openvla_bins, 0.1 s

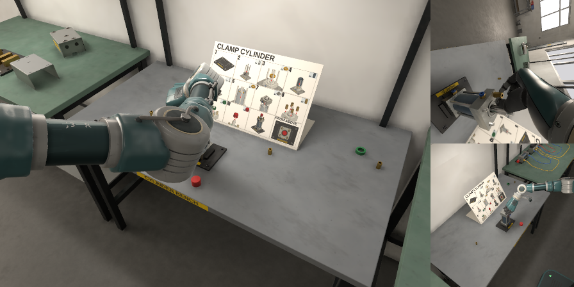R -95 -100 974, 16 28 95, -97 -12 20, 3, tips 15 34 124, 15 61 125, 7 43 74, -10 40 66, -21 39 59. Base. Camera 771, -6 -74 -67

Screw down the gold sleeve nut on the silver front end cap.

128 128 128 128 132 130 9 128 128 128 127 127 128 128 128 128 128 128 128 128 128 128 128 128 128
